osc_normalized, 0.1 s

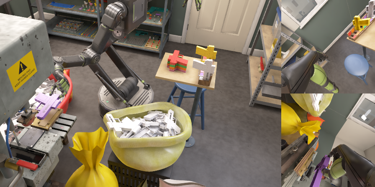R 59 -816 94, 18 -95 -23, 98 19 0, 24, tips 16 20 124, 15 73 125, 6 44 65, -10 41 58, -22 41 53. L 364 339 262, 0 0 -100, -100 0 0, 96, tips 15 12 123, 21 -106 124, 4 -106 125, -13 -107 122, -28 -104 102. Base. Camera 899 -1493 975, -34 68 -65, 88 48 4

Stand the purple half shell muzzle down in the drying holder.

[0.001, 0.006, 0.001, 0.000, 0.000, 0.000, 0.82, 0.000, 0.000, 0.000, 0.000, 0.000, 0.000, 0.000, 0.007, -0.010, 0.000, 0.000, 0.000, -0.002, 0.005, -0.011, 0.000, 0.000, 0.000, 0.000, 0.000, 0.000, -1.00, 0.000, 0.000, 0.000, 0.000, 0.000, 0.000, 0.000, 0.000, 0.000, 0.000, 0.000, 0.000, 0.000, 0.000, 0.000, 0.000, 0.000, 0.000]
